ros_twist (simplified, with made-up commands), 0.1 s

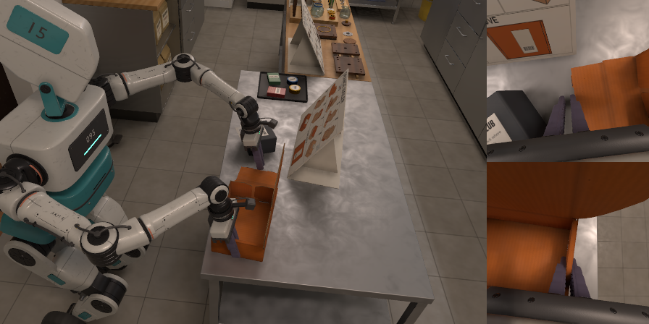R 628 -110 22, 26 1 -96, 1 -100 0, 9. L 623 302 15, 26 1 -97, 1 -100 0, 12. Base. Camera 760 -807 1023, -13 73 -67, 97 22 5

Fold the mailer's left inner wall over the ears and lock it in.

right_twist: {linear: {x: 0.000, y: 0.000, z: 0.000}, angular: {x: 0.00, y: 0.00, z: 0.00}}
right_gripper: {position: 0.000}
left_twist: {linear: {x: 0.003, y: -0.003, z: 0.001}, angular: {x: 0.00, y: 0.00, z: 0.00}}
left_gripper: {position: 0.013}
cmd_vel: {linear: {x: 0.000, y: 0.000}, angular: {z: 0.00}}
